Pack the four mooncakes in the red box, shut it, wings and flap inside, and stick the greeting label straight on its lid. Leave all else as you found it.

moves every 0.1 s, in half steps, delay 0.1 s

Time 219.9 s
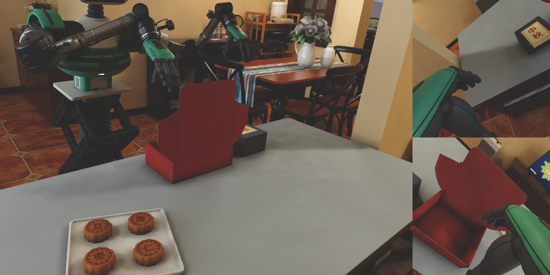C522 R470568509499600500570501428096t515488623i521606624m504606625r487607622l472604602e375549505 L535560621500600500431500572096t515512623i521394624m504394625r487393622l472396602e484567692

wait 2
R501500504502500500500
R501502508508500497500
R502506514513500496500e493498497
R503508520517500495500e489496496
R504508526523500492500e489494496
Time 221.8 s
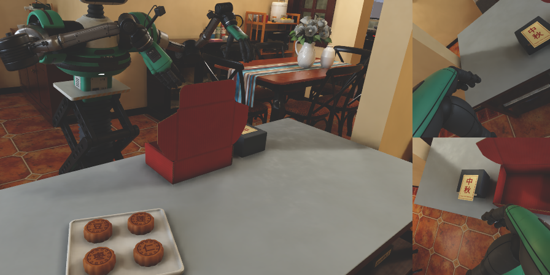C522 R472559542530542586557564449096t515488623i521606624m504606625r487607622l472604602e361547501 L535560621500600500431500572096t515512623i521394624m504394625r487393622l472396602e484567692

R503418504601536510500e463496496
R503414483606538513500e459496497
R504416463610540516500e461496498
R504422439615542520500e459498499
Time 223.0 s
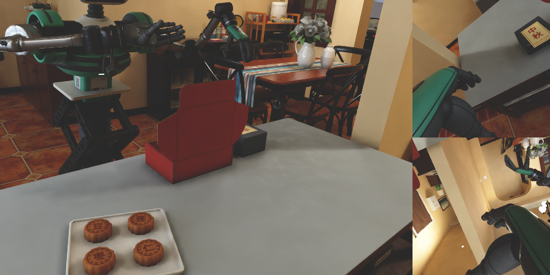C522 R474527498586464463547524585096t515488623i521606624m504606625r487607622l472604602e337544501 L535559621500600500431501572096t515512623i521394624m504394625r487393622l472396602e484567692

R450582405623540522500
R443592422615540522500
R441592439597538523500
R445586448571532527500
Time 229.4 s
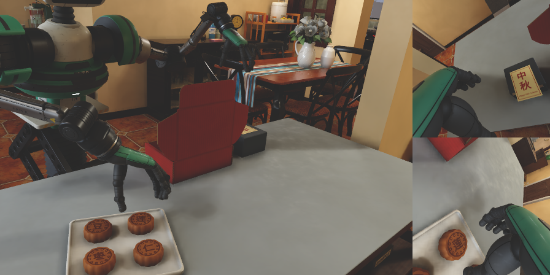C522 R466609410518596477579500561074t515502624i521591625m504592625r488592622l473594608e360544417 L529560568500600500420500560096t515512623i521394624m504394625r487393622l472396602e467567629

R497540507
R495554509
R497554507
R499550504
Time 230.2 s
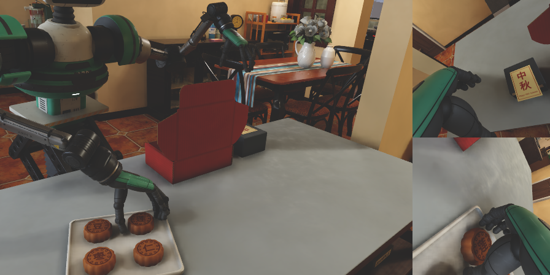C522 R466624412518596478579500561074t515502624i521591625m504592625r488592622l473594608e361551418 L529560568500600500420500560096t515512623i521394624m504394625r487393622l472396602e467567629

hold
hold
hold
R500498498
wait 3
Rt500506500i500495500m500494500r500495500l500495502
Rt500511500i500489500m500489500r500489500l500489502
Rt500512500i500489500m500488500r500488500l500489501
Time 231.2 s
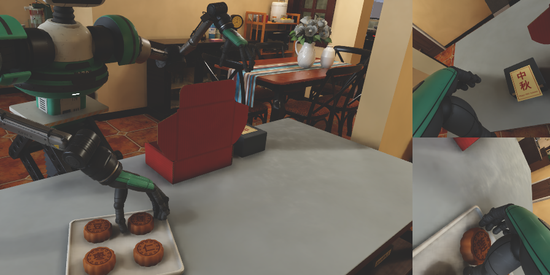C522 R466624411518596477579500561069t515505624i521588626m504589625r488590622l473591609e361551418 L529560568500600500420500560096t515512623i521394624m504394625r487393622l472396602e467567629

Rt500503500i500499500m500499500r500494500l500495500
Rt500507500i500498500m500500499r500496500l500498499
Rt500511499i500495499m500500499
hold
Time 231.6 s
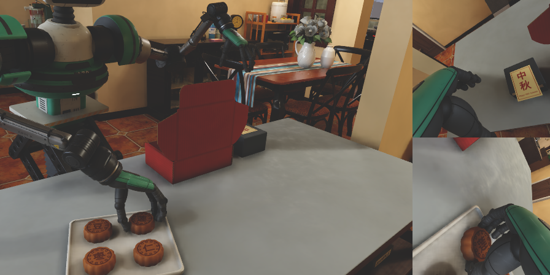C522 R466624411518596477579500561055t515513624i521583625m504583625r488580622l473581609e361551418 L529560568500600500420500560096t515512623i521394624m504394625r487393622l472396602e467567629

Rt500511499i500492500m500496500r500497500l500498500
R498488500t501510499m500495500l500497500e498488500
R498470500t501510499i500491500m500495500r500497500e496480499
R497446507t501511499e488472498
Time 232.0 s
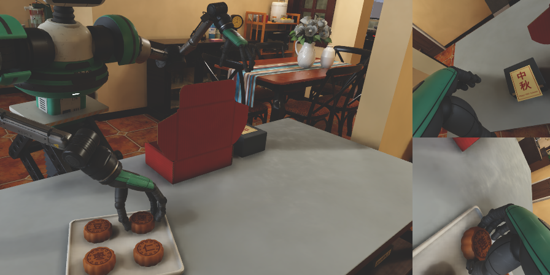C522 R466623411518596477579500561053t515514624i521582626m504582625r488577622l473579609e361550418 L529560568500600500420500560096t515512623i521394624m504394625r487393622l472396602e467567629

R491430522498498498500e475468496
R481426546e467462497
R468444574498496498500
R459458596
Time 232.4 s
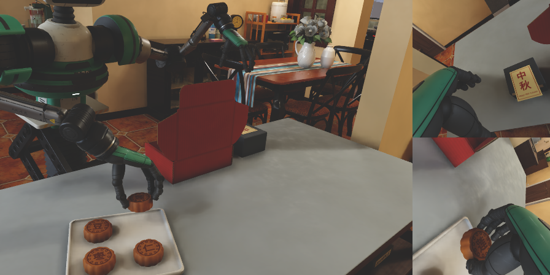C522 R463610417519595476578500562051t515515624i522581626m504581625r488576622l473578609e357544417 L529560568500600500420500560096t515512623i521394624m504394625r487393622l472396602e467567629

R451474605500496498500
R451476605498494498500
R450478603498494498500e462482504
R451478605
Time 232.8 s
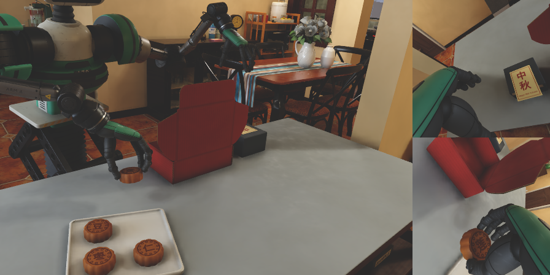C522 R454604438521595475576500565051t515515624i522581626m504581625r488576622l473578609e347540417 L529560568500600500420500560096t515512623i521394624m504394625r487393622l472396602e467567629

R453478607500496498500
R467482609498494498500
R492484609498494498500
R525490605498494498500
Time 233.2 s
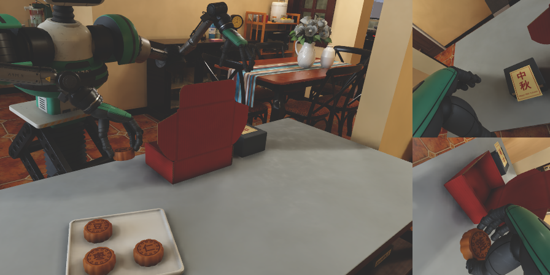C522 R446600459523594474574500567051t515515624i522580626m504581625r488576622l473578609e342538418 L528560568500600500420500560096t515512623i521394624m504394625r487393622l472396602e467567629

R560496591500494498500e612478502
R585500575500494498500
R599502559500494498500
R606504551500496498500
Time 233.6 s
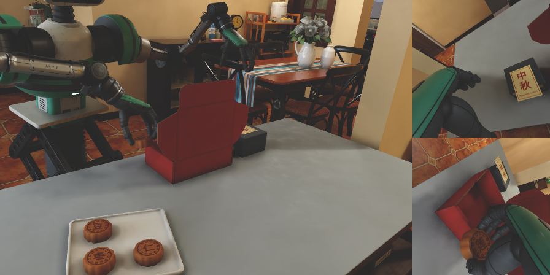C522 R458600476525593474571500570051t515515624i522581626m504581625r488576622l473578609e362534419 L529560568500600500420500560096t515512623i521394624m504394625r487393622l472396602e467567629

R607506547499496496500
R607506547497496496500e607504545
R607506545497496496500e600504552
R605506546499496496500e593506558
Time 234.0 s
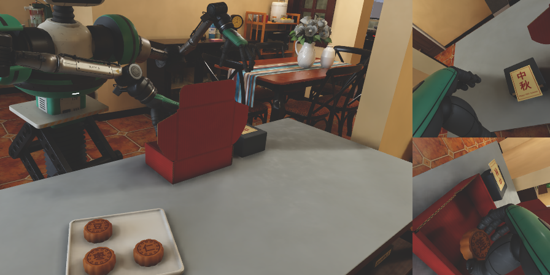C522 R482601487527592473569501572051t515515624i522581626m504581625r488576622l473578609e391535429 L529560568500600500420500560096t515512623i521394624m504394625r487393622l472396602e467567629

R603506544499496496500
R589504538499496496500
R569504527
R543500515500498498500
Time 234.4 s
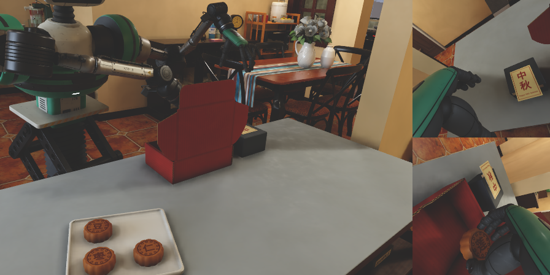C522 R498603495529592473567500574051t515515624i522581626m504581625r488576622l473578609e403537438 L529560568500600500420500560096t515512623i521394624m504394625r487393622l472396602e467567629

R519500505t501510499i498494499m501496499
hold
R499500496500500498500
hold
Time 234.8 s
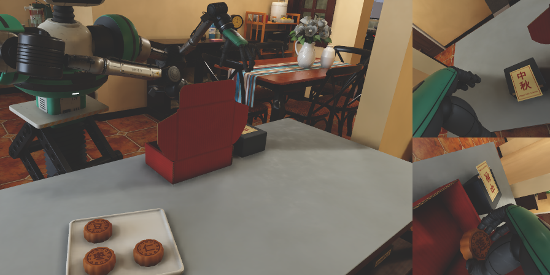C522 R502603496530592473567500574051t516515624i521580625m504581625r488576622l473578609e406538442 L529560568500600500420500560096t515512623i521394624m504394625r487393622l472396602e467567629

hold
R504520497
R505542495
R505570495500502500500
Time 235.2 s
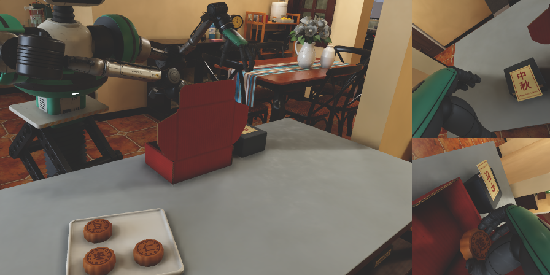C522 R502605496530592473567500574051t516515624i520580625m504581625r488576622l473578609e406539441 L529560568500600500420500560096t515512623i521394624m504394625r487393622l472396602e467567629

R504580497e510538509
R502576498e510536511
R500558500e505528507
R500540500
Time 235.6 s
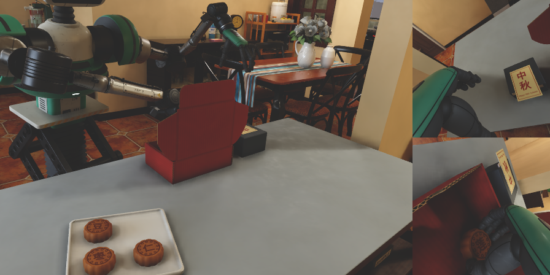C522 R503620495530592473567500574051t516515624i520580625m504581625r488576622l473578609e408546443 L529560568500600500420500560096t515512623i521394624m504394625r487393622l472396602e467567629

R498530500
R498518500
hold
hold
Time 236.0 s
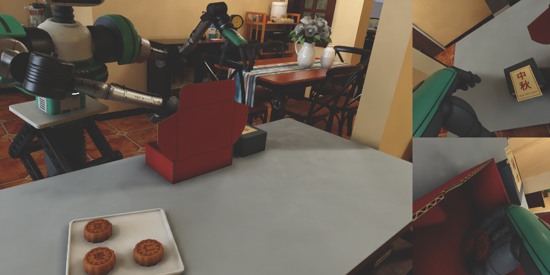C522 R503624495531591473567499574051t515514624i520580625m504581625r488576622l473578609e409550444 L528559568500600500420501560096t515512623i521394624m504394625r487393622l472396602e467567629

hold
R500504498t501505500i501498500m500498500
R500498498t500501500i500501500m500499500
Rt500499500m500501500r500501500l500501500
Rt500499500i499502500m500502500r500502500l500502500
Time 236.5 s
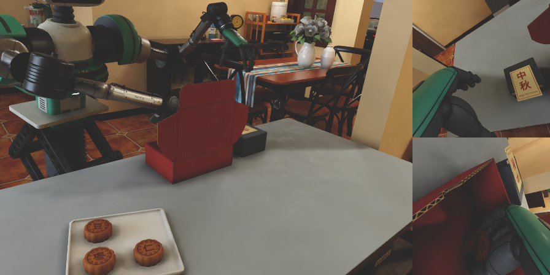C522 R503624495530591473567500574053t515513624i520581625m504581625r488576622l473578609e409550444 L529560568500600500420500560096t515512623i521394624m504394625r487393622l472396602e467567629

Rt500498500i500502500m500502500r500503500l500503500
R500496500t500497500i500503500m500503500r500504500l500504500
R500478500t500492500i501506500m500507500r500511500l500511500
R500454500t500493500r500510500l500508500
R500420500t500496500m500503500l501504500
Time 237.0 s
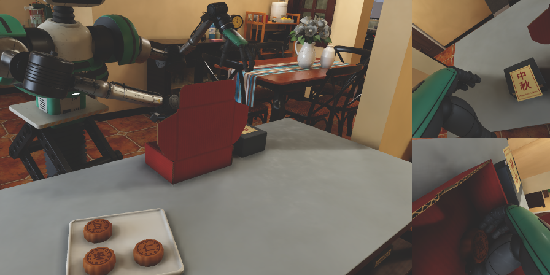C522 R503620495530591473567500574067t515506625i520587625m504589625r488586622l472590609e408548443 L529560568500600500420500560096t515512623i521394624m504394625r487393622l472396602e467567629

R493402497l500501500e488440488
R469410483e469442471
R440434467500502502500
R413466452502504502500
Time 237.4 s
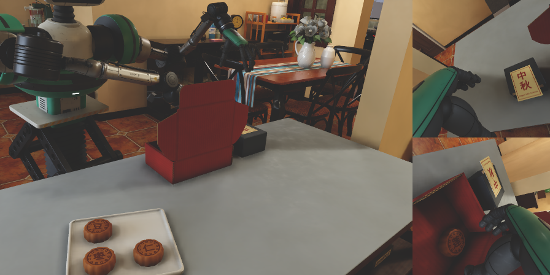C522 R500605493530591473567500574068t514505624i520588625m504589625r488588622l473590609e405539440 L529560568500600500420500560096t515512623i521394624m504394625r487393622l472396602e467567629

R399484444502504502500
R393496439503506504500e402488437
R391498439503506504500e396484446
R391498441503506504500e391494453
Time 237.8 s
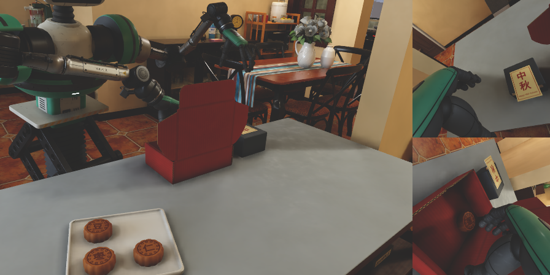C522 R480601482528592473570499571068t515505624i520588625m504589625r488588622l473590609e389535427 L529560568500600500420500560096t515512623i521394624m504394625r487393622l472396602e467567629

R393496441503504504500e380498459
R392500437501504506500e375504468
R397498430501506506500e373506480
R408506420503506506500e370514489
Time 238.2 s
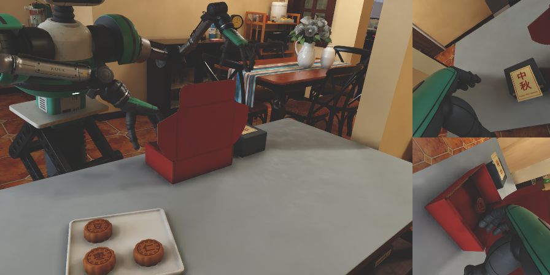C522 R459600470526593474572499569068t515505624i520588625m504589625r488588622l473590609e365534419 L529560568500600500420501560096t515512623i521394624m504394625r487393622l472396602e467567629

R422508407503506504500e374516500
R444512394503506504500
R463516385503506506500
R482520379503506506500
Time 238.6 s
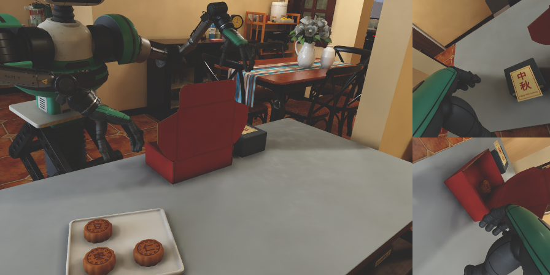C522 R445602451523594475575499566068t515505624i520588625m504589625r488589622l473590609e341538418 L529559568500600500420501560096t515512623i521394624m504394625r487393622l472396602e467567629

R494520377
R500520376501504504500
R502520376501506504500
R502518380502506502500
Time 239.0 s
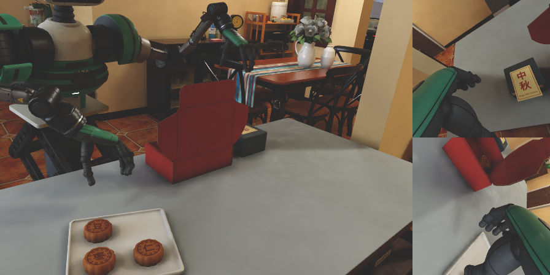C522 R443607423520595476577500563068t515505624i520588625m504589625r488588622l473590609e335542419 L529560568500600500420500560096t515512623i521394624m504394625r487393622l472396602e467567629

R502518388502504502500
R501514411e523504494
R502510437500502502500e518496497
R500504465
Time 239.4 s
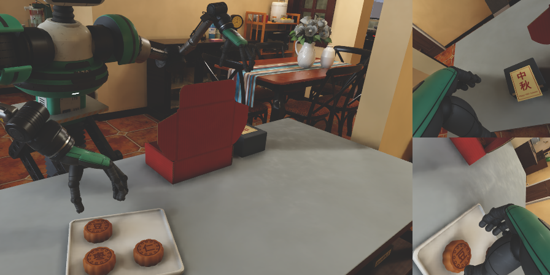C522 R444610406518596478578499562068t515505624i520588625m504589625r488589622l473590609e338543418 L529560568500600500420500560096t515512623i521394624m504394625r487393622l472396602e467567629

R500500488498502500500
hold
hold
hold
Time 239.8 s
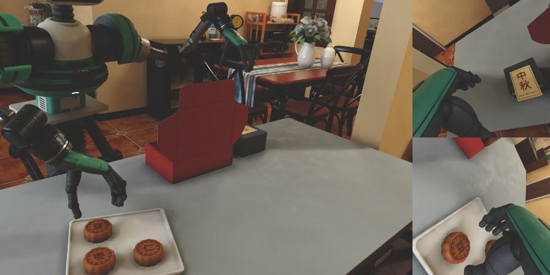C522 R444610403518596477579500561068t515505624i520588625m504589625r488588622l473590609e340543418 L529560568500600500420500560096t515512623i521394624m504394625r487393622l472396602e467567629

R500518500t500497500i501503500m500503500r500503500l500504499
R500538500
R500552500r500503500
R500552498
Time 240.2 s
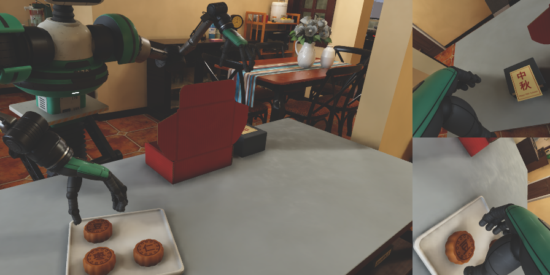C522 R444615403518596477579500561073t514503625i521591625m504591625r488591622l473593608e340544418 L529560568500600500420500560096t515512623i521394624m504394625r487393622l472396602e467567629

R500548500
R500540500
R500524502
hold
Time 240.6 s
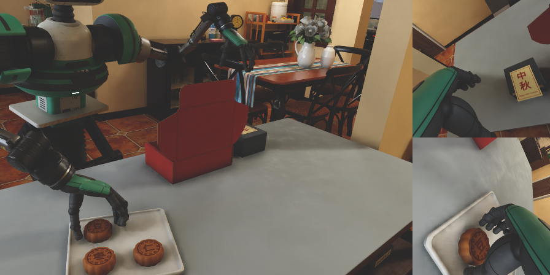C522 R444625403518596477579500561074t515503625i521591625m504592625r488592622l473593608e343547418 L529560568500600500420500560096t515512623i521394624m504394625r487393622l472396602e467567629

hold
hold
Rt500505500i500493500m500494500r500495500l500491502
Rt500511500i500488500m500489500r500489500
Rt500511500i500488500m500488500r500488500l500492501
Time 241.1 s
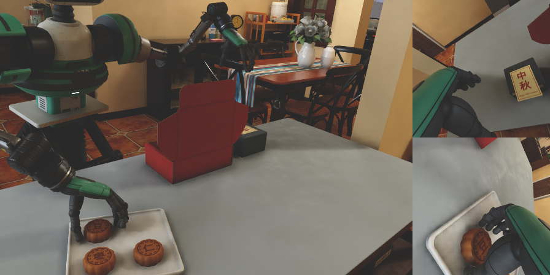C522 R444625403518596477579500561068t515505625i521588625m504589625r488589622l473589609e343547418 L529560568500600500420500560096t515512623i521394624m504394625r487393622l472396602e467567629

Rt500504500i500494500m500495500r500495500l500496500
Rt500499500i500499500m500501500r500495500l500495500
Rt501504500i500498500m500501500
Rt501509499i499496500m500499500l500497500
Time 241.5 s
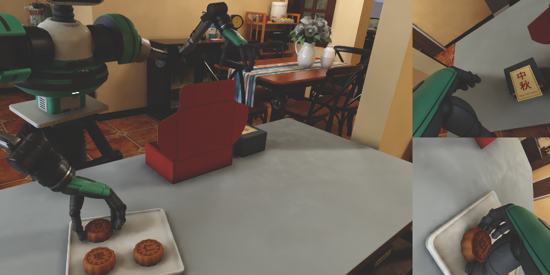C522 R444624403518596477579500561057t515509625i521582625m504582625r488580622l473581609e343547418 L529560568500600500420500560096t515512623i521394624m504394625r487393622l472396602e467567629

Rt501512499i499494500m500497500
Rr500499500
Rt500511499i500490499m500495499r500497500l500497500
R500488500
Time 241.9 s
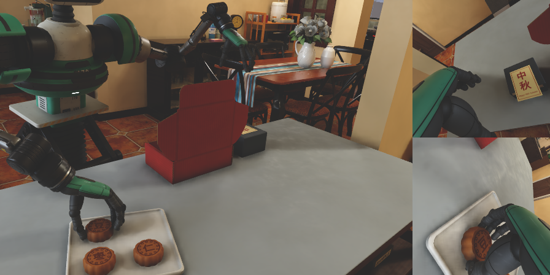C522 R444624403518596477579500561054t515513624i521582625m504581625r488577622l472579609e343547418 L529560568500600500420500560096t515512623i521394624m504394625r487393622l472396602e467567629

R500470500
R501446508m500497500
R500430526500498500500e478474504
R499432555498496498500e474472504
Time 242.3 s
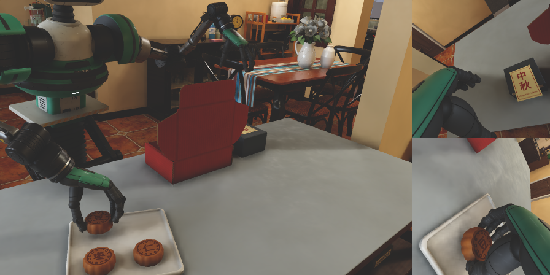C522 R444618404518596477579500561053t515512624i521581625m504580625r488575622l472576609e341546418 L529560568500600500420500560096t515512623i521394624m504394625r487393622l472396602e467567629

R496450588498496498500e472478505
R496468610498496498500e479488506
R499474618498494498500e480490503
R499472618497494496500e492488503
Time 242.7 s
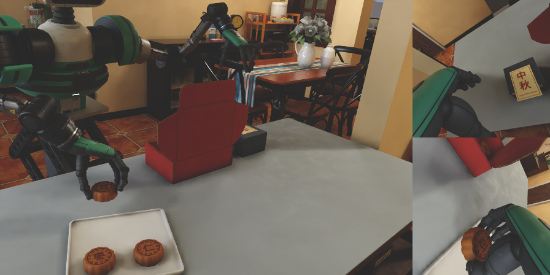C522 R443608422520595475577500563053t515512624i521581625m504580625r488575622l472576609e336542419 L529560568500600500420500560096t515512623i521394624m504394625r487393622l472396602e467567629

R495480618500494498500e500490500
R503474617499494496500
R511482618500494498500
R529482613497494496500
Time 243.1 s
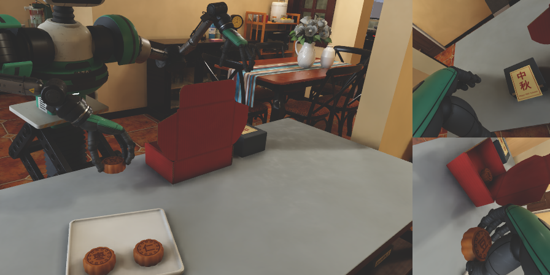C522 R443604445523594475575500567053t515512624i521581625m504580625r488575622l472576609e336539419 L529560568500600500420500560096t515512623i521394624m504394625r487393622l472396602e467567629

R548486604497494496500
R568492592497494496500e611478496
R586498579500494498500e627480505
R598502565499494496500e626484516
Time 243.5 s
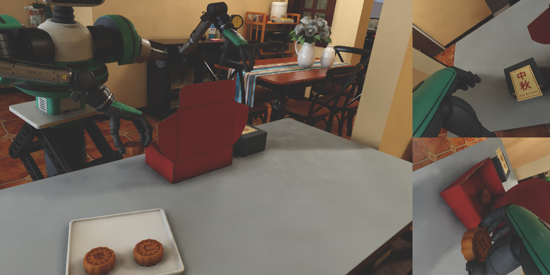C522 R454601465526593473572500570053t515512624i521581625m504580625r488575622l472576609e352535418 L529560568500600500420500560096t515512623i521394624m504394625r487393622l472396602e467567629

R603504556499494496500e622498525
R604506552497494496500e615504532
R601508548497494496500e606506539
R590502540
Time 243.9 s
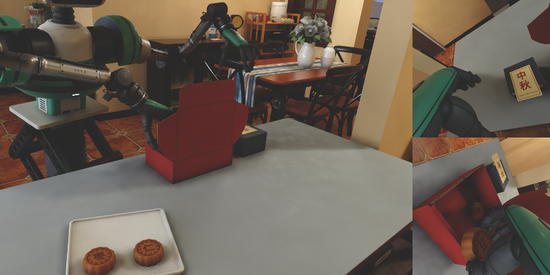C522 R474603477528592473569501573053t515512624i521581625m504580625r488575622l472576609e377534422 L529560568500600500420500560096t515512623i521394624m504394625r487393622l472396602e467567629

R568502531499498496500
R542504519500498498500
hold
R506498497
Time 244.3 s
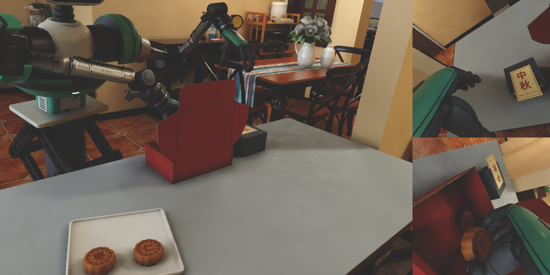C522 R487603483530592473567500574053t515512624i521581625m504580625r488575622l472576609e391535429 L529560568500600500420500560096t515512623i521394624m504394625r487393622l472396602e467567629

hold
hold
R498520498
R498544498
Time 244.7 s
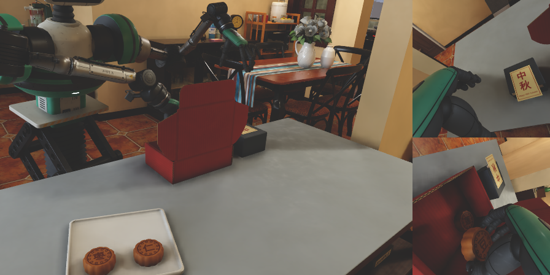C522 R487603483530591473567500574053t515512624i521581625m504580625r488575622l472576609e392535429 L529560568500600500420500560096t515512623i521394624m504394625r487393622l472396602e467567629

R496570499
R498578498
R498572498e511538504
R500556500
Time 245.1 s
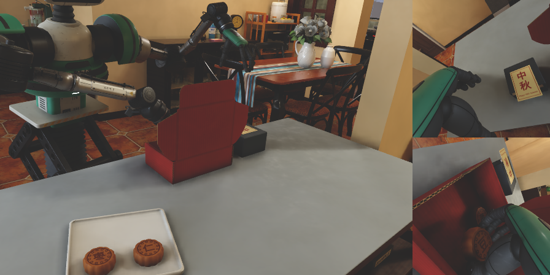C522 R486617483530592473567500574053t515512624i521581625m504580625r488575622l472576609e393542429 L529560568500600500420500560096t515512623i521394624m504394625r487393622l472396602e467567629

R500538500
R500528500
R498516500
hold
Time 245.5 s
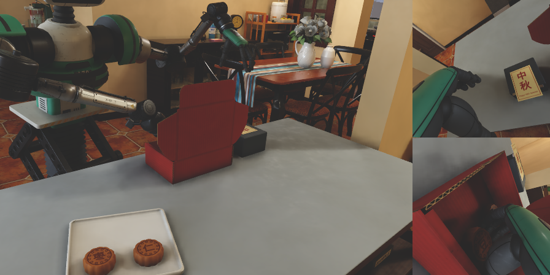C522 R487625483530591473567500574053t515512624i521581625m504580625r488575622l472576609e394547430 L529560568500600500420500560096t515512623i521394624m504394625r487393622l472396602e467567629

hold
hold
R500500500t500506500i500496500m500498500
Rt501500500i500500501m500499500
Rt500499500i500501500m500501500r500501500l500501500
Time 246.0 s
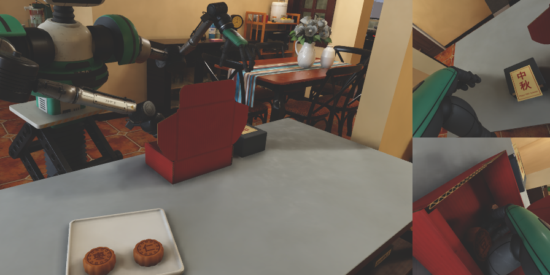C522 R486625483530591473567500574053t514512624i521581625m504580625r488575622l472576609e394548430 L529560568500600500420500560096t515512623i521394624m504394625r487393622l472396602e467567629

Rt500499500i500502500m500502500r500502500l500502500
Rt500498500i500502500m500503500r500503500l500503500
Rt500498500i500503500m500503500r500504500l500504500
Rt500494500i500507500m500506500r500511500l500511500
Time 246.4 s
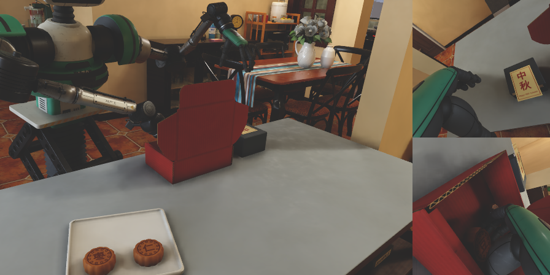C522 R486625483530591473567500574058t515510624i521583625m504582626r488577622l472578609e394548430 L529560568500600500420500560096t515512623i521394624m504394625r487393622l472396602e467567629

Rt500496500i500507500r500511500l500511499
Ri500503500
hold
R500488500
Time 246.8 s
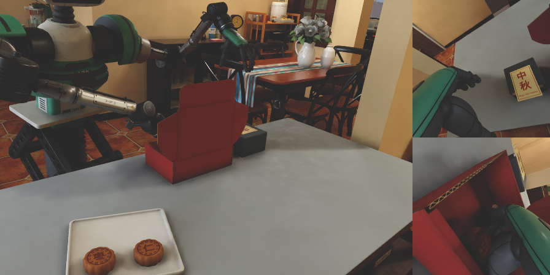C522 R486625483530591473567500574068t515505624i521590626m504588626r488588622l473588609e394548430 L529560568500600500420500560096t515512623i521394624m504394625r487393622l472396602e467567629

R500470500
R500442500
R498416500
R489404494e478440489
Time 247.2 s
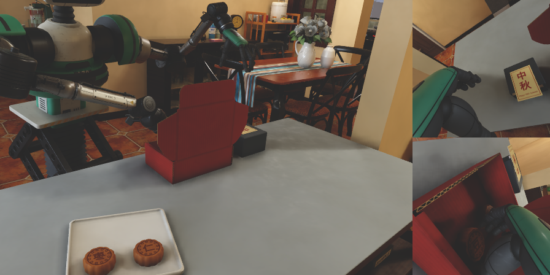C522 R486620483530591473567500574068t515505624i521589626m504588626r488589622l473587610e393545430 L529560568500600500420500560096t515512623i521394624m504394625r487393622l472396602e467567629

R469410485500502502500e461442482
R443436473502504502500e439458472
R417464461505504503500e415476463
R400488450505504505500
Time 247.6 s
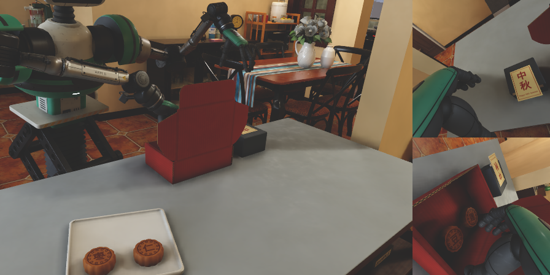C522 R479602479529592473568499573068t515505624i521589626m504588626r488589622l473587610e381533424 L529560568500600500420500560096t515512623i521394624m504394625r487393622l472396602e467567629

R396494446505504505500
R396500444503504506500
R399498440503504506500
R411502428505506507500e383510493
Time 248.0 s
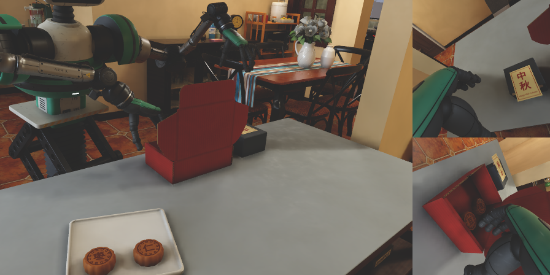C522 R461601470527593475570499571068t515505624i521589626m504588626r488589622l473587610e364534419 L529560568500600500420500560096t515512623i521394624m504394625r487393622l472396602e467567629

R427504413505506507500e393512501
R449508399505506507500
R471510387505506507500
R491512382505506505500
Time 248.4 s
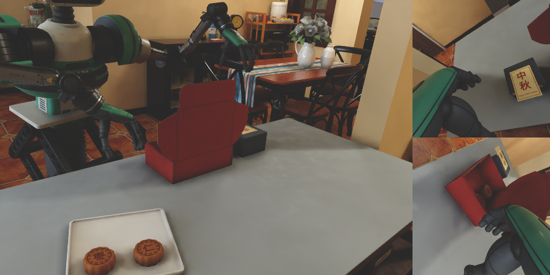C522 R445601451522595478573499568068t515505624i521589626m504588626r488589622l473587610e339538418 L529560568500600500420500560096t515512623i521394624m504394625r487393622l472396602e467567629

R503514382505504505500
R511514383503504506500
R513514382503504506500
R513514382503504506500e530500495
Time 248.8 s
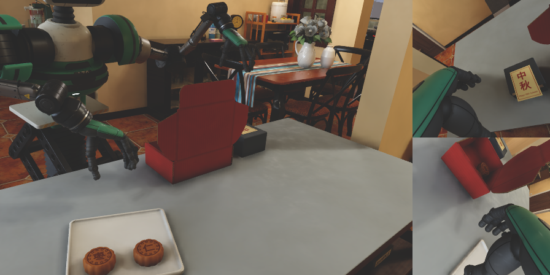C522 R446604430518596481575499566068t515505624i521589626m504588626r488589622l473587610e338540418 L529560568500600500420501560096t515512623i521394624m504394625r487393622l472396602e467567629

R511514385505504505500
R513512384503506504500
R511514385505506503500
R511514385503504504500
